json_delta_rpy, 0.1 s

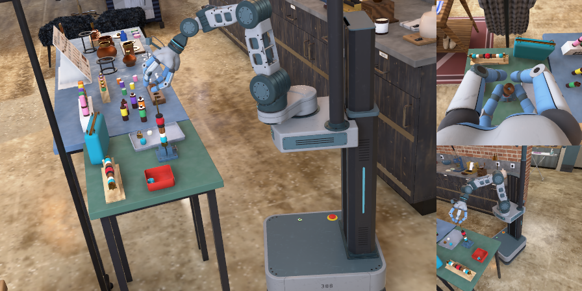R 619 39 311, 68 21 -70, -27 -82 -50, 27, tips 0 -19 154, 17 0 152, 0 27 157, -28 0 157. Base. Camera 173 1872 1013, 10 -87 -47, -99 -5 -12

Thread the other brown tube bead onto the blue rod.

{"arm": {"position": {"x": -1.3, "y": 2.2, "z": -3.4}, "grip": 0.08}}
